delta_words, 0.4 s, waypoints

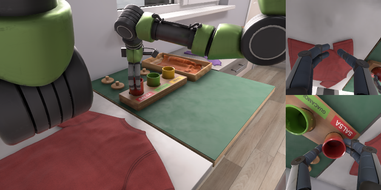R -35 306 633, 0 100 -1, -5 -1 -100, 48, tips 0 -32 145, 12 33 146, -12 33 146. L -321 251 489, 0 100 0, 55 0 84, 19, tips 0 19 145, 12 -17 146, -12 -17 147. Base. Camera 1173, -1 50 87, 100 3 0

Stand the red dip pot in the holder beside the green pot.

R down 13 tipaway 0 close 15t500513497i500489498m500489498 L right 0t500500500i500500500m500499500 B500500500
